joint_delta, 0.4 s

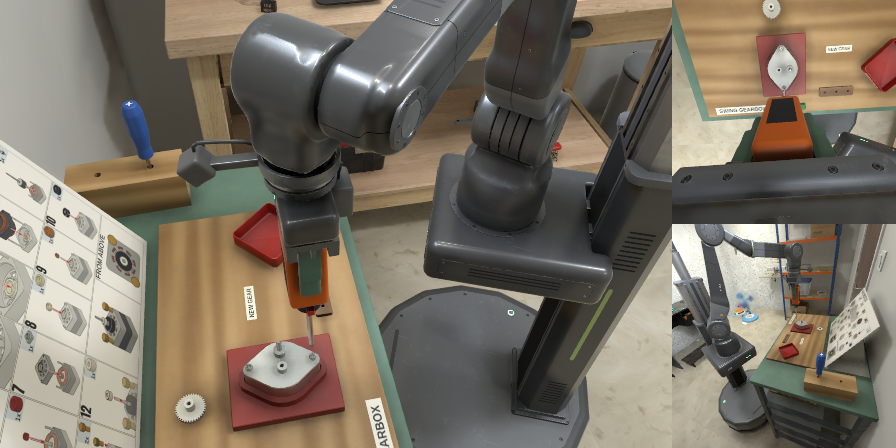R joints -69 23 76 0 81 44, 291 418 1099, 0 0 -100, 42 -91 0, 42. Torso joints 435. Base. Camera 178 780 1564, 15 -67 -73, -98 -22 0

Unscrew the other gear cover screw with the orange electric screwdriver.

R576494461500544424490 B500500500
